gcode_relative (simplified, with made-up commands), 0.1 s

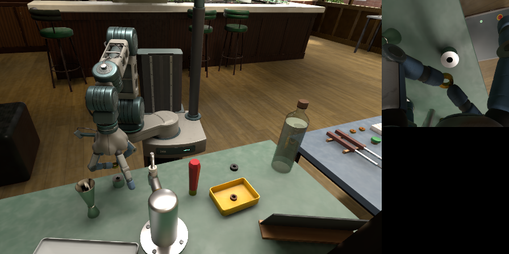R 385 -188 1005, 1 0 -100, -54 84 -1, 14, tips 0 -16 127, 106 0 151, 0 17 127, -106 0 152. Base. Camera 987 -54 1556, -82 16 -55, 17 98 4

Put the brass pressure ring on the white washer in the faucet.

G91 G1 X13.2 Y2.2 Z19.7 A0.3 B-0.1 C1.4 S0.0
M100 (index) -1.0 0.0 0.6
